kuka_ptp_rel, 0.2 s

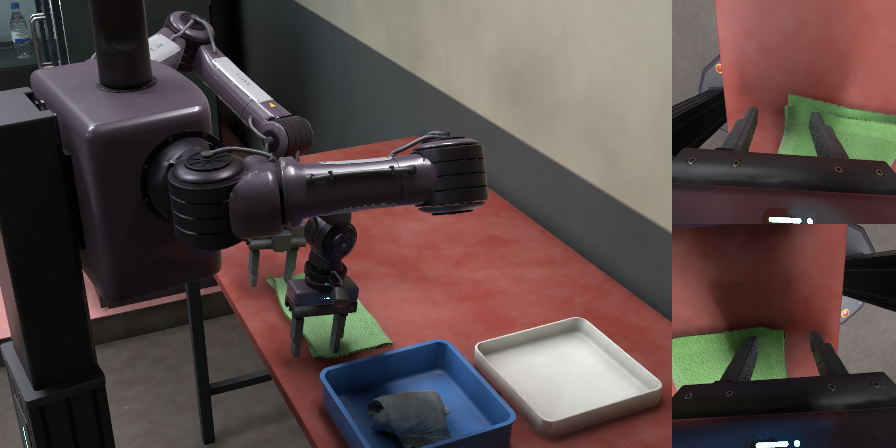R joints 92 22 -117 117 -64 -2 101, 302 -55 823, -15 2 -99, -98 16 15, 59. L joints 95 44 -122 118 -67 -2 62, 341 187 823, -15 3 -99, 98 -15 -15, 59. Torso joints 724. Base. Camera -292 -1148 1693, 45 77 -46, 86 -51 -2

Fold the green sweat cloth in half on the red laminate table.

R: PTP_REL {A1 1.33, A2 0.18, A3 0.34, A4 1.32, A5 -0.29, A6 0.83, A7 1.11}
R: GRIP(59.3)
L: PTP_REL {A1 1.05, A2 0.74, A3 0.54, A4 1.41, A5 -1.00, A6 0.57, A7 0.67}
L: GRIP(59.2)
